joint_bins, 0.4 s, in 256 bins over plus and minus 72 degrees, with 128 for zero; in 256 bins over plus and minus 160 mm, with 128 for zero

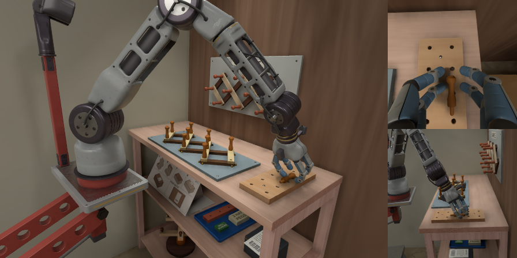R joints 56 35 104 45 29 6, 720 -476 42, 46 -7 -88, -15 -99 0, 28, tips 18 -22 147, 18 22 147, -18 23 147, -18 -22 147. Torso joints 375. Base. Camera 18 -700 371, 69 67 -28, 70 -71 2

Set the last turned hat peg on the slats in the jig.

119 135 108 66 154 190 56 128 128 128 128 128 128 128 128 128 128 128 128 128 128 128 128
